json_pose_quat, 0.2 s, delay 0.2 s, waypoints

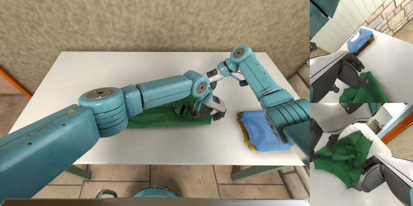R 567 -222 842, 0 0 -100, 1 100 0, 34, tips 15 22 124, 21 71 125, 4 72 125. L 433 -229 844, 0 0 -100, -3 100 0, 35, tips 15 -22 125, 21 -71 125, 4 -72 125. Base. Head 0 54. Camera 137 0 1362, 58 0 -81, 0 -100 0
{"right": {"position": [0.567, -0.222, 0.842], "rotation": [0.002, 0.007, 1.000, -0.001], "gripper": 0.034, "thumb": [0.015, 0.022, 0.124], "index": [0.021, 0.071, 0.125], "middle": [0.004, 0.072, 0.125]}, "left": {"position": [0.433, -0.229, 0.844], "rotation": [0.001, 0.013, -1.000, -0.002], "gripper": 0.035, "thumb": [0.015, -0.022, 0.125], "index": [0.021, -0.071, 0.125], "middle": [0.004, -0.072, 0.125]}, "base": [0.000, 0.000, 0.000], "head": [0.001, 0.950]}

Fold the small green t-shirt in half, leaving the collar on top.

{"right": {"position": [0.567, -0.221, 0.835], "gripper": 0.035, "thumb": [0.016, 0.021, 0.124]}, "left": {"position": [0.434, -0.232, 0.834], "rotation": [-0.001, 0.015, -1.000, 0.000], "gripper": 0.034}}
